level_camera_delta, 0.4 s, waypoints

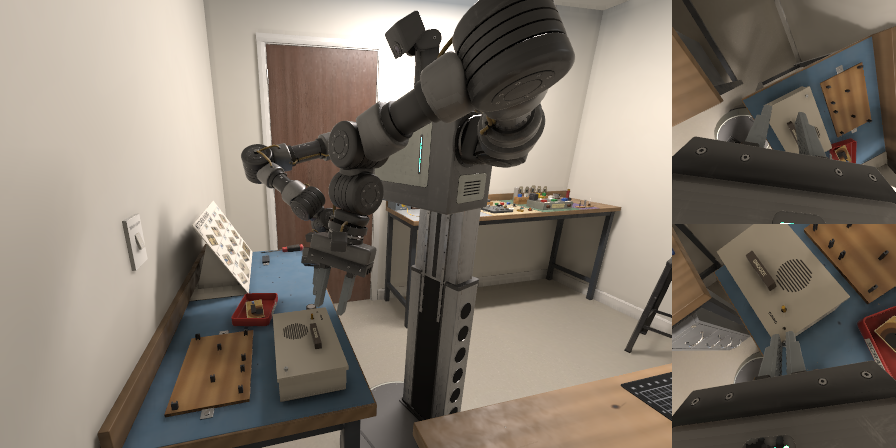R -50 406 758, -9 81 -58, -99 1 16, 8. L -11 287 490, -22 97 -12, -90 -15 41, 34. Base. Camera 518, 0 27 96, 100 0 0

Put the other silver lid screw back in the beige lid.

R498502492500500500492 L500500501 B500500500
